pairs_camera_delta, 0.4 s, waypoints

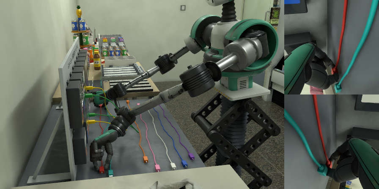R -239 65 1566, -11 35 93, -99 6 -14, 3, tips 14 34 125, 15 60 126, 6 44 73, -10 41 65, -21 39 59. L -147 263 981, 11 84 -53, 99 -5 11, 4, tips 15 -32 124, 16 -59 126, 7 -44 74, -10 -40 65, -21 -40 59. Base. Camera 1336, -1 -95 -32

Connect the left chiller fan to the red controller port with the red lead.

R: position x=+17 y=-24 z=-9 rotation rx=+0.3 ry=-1.2 rz=-0.4 grip=-3 thumb thumb_x=+3 thumb_y=+20 thumb_z=-7 index index_x=+4 index_y=-20 index_z=-8 middle middle_x=+0 middle_y=+0 middle_z=-4 ring ring_x=+0 ring_y=+0 ring_z=-4 little little_x=+1 little_y=+1 little_z=-4 | L: position x=+14 y=-23 z=-6 rotation rx=-0.2 ry=+0.8 rz=-0.2 grip=-3 thumb thumb_x=+2 thumb_y=-19 thumb_z=-6 index index_x=+4 index_y=+20 index_z=-7 middle middle_x=+0 middle_y=+0 middle_z=-5 ring ring_x=+0 ring_y=+0 ring_z=-4 little little_x=+1 little_y=-1 little_z=-4 | base forward=+0 left=+0 turn_left=+0.0
